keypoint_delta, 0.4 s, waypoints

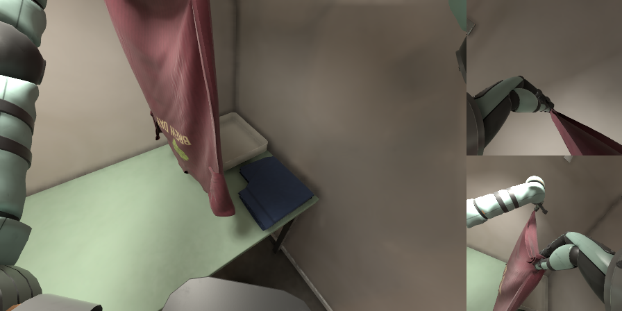R -53 -5 332, -37 92 13, -33 -26 91, 0, tips 11 34 106, 19 44 106, 6 47 107. L -331 -5 636, -32 83 46, 28 55 -79, 0, tips 10 -40 104, 18 -38 104, 3 -43 107. Base. Camera 728, 0 73 69, 100 0 0

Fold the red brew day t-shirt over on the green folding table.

R503501502t506538480i496477487m498485492 L503501501501502499499496506t507468482i496519489m501514492 B500500500
